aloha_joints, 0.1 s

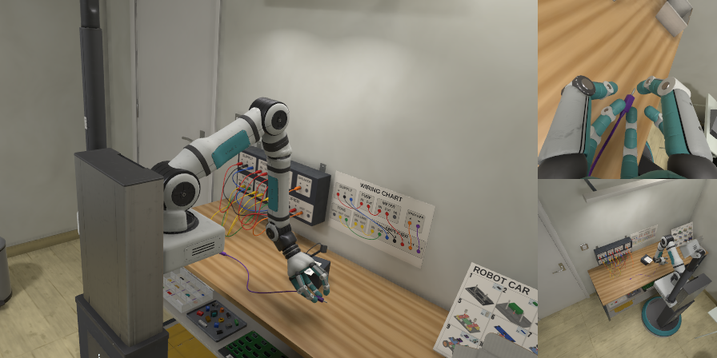R joints 6 55 118 86 -48 99, 470 -228 861, 5 -75 -66, -96 14 -23, 42, tips 0 -36 146, 35 -12 147, 22 29 147, -1 14 147, -6 -9 145. Torso joints 786. Base. Camera -544 -927 1688, 68 65 -34, 71 -70 9
[0.101, 0.958, 2.064, 1.506, -0.840, 1.727, 0.26, 0.000, -0.036, 0.146, 0.035, -0.012, 0.147, 0.022, 0.029, 0.147, -0.001, 0.014, 0.147, -0.006, -0.009, 0.145, 0.786, 0.000, 0.000, 0.000]

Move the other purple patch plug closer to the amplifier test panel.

[0.096, 0.923, 2.083, 1.526, -0.841, 1.703, 0.17, 0.000, -0.037, 0.146, 0.035, -0.012, 0.146, 0.022, 0.029, 0.146, -0.003, 0.002, 0.143, -0.003, 0.001, 0.142, 0.785, 0.000, 0.000, 0.000]
